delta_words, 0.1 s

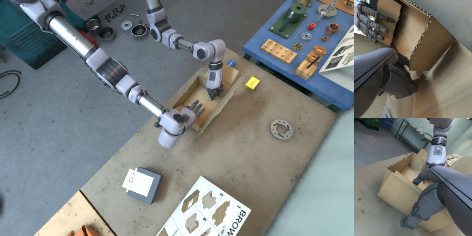R 8 761 287, 12 97 21, 52 -24 82, 96, tips 13 4 126, 24 89 125, 5 145 110, -19 138 104, -44 120 88. L 183 769 441, 54 83 -14, 53 -21 82, 23, tips 13 -40 123, 25 -101 126, 5 -55 119, -12 -42 56, -28 -40 51. Base. Camera 802, -5 93 35, 100 5 0

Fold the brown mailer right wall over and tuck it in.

R left 1 up 8 away 1 cw 1 close 1t500500500i500497500m500500500r500500500l500501499 L left 1 down 6 away 2 tipaway 1 close 15t503487496i501493497m500511494r500500500l500500500 B500500500
